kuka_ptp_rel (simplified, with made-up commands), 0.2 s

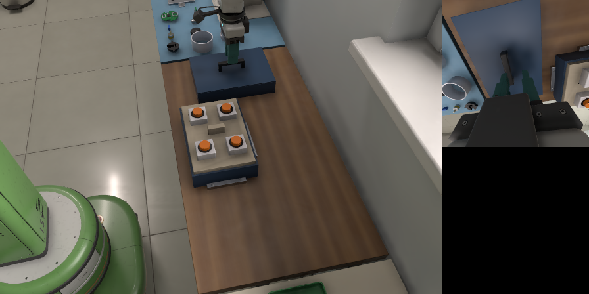R joints -96 59 109 101 -56 -80 -11, 634 207 111, 0 -1 -100, -4 -100 1, 27. Torso joints 598. Base. Camera 404 -672 832, 13 61 -78, 97 -24 -2

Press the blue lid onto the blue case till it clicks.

PTP_REL {A1 0.24, A2 -0.20, A3 -0.34, A4 -2.54, A5 -0.32, A6 1.10, A7 2.05}
